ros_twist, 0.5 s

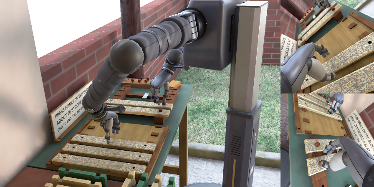R 267 44 71, 0 0 -100, 38 93 0, 22, tips 15 29 124, 24 66 126, 6 66 125, -10 41 66, -22 40 59. L 303 382 46, 0 0 -100, -28 96 0, 61, tips 15 -9 125, 24 -84 125, 6 -85 125, -10 -41 65, -22 -39 60. Base. Camera -424 1211 691, 52 -76 -39, -83 -55 -5

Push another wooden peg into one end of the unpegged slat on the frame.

right_twist: {linear: {x: -0.001, y: -0.002, z: -0.036}, angular: {x: 0.00, y: 0.00, z: 0.00}}
right_gripper: {position: 0.024}
right_thumb: {thumb_x: 0.001, thumb_y: -0.002, thumb_z: 0.001}
right_index: {index_x: 0.000, index_y: 0.000, index_z: 0.000}
right_middle: {middle_x: 0.000, middle_y: 0.000, middle_z: 0.000}
right_ring: {ring_x: 0.000, ring_y: 0.000, ring_z: 0.000}
right_little: {little_x: 0.002, little_y: -0.002, little_z: 0.001}
left_twist: {linear: {x: 0.000, y: 0.000, z: 0.000}, angular: {x: 0.00, y: 0.00, z: 0.00}}
left_gripper: {position: 0.061}
left_thumb: {thumb_x: 0.000, thumb_y: 0.000, thumb_z: 0.000}
left_index: {index_x: 0.000, index_y: 0.000, index_z: 0.000}
left_middle: {middle_x: 0.000, middle_y: 0.000, middle_z: 0.000}
left_ring: {ring_x: 0.000, ring_y: 0.000, ring_z: 0.000}
left_little: {little_x: 0.000, little_y: 0.000, little_z: 0.000}
cmd_vel: {linear: {x: 0.000, y: 0.000}, angular: {z: 0.000}}
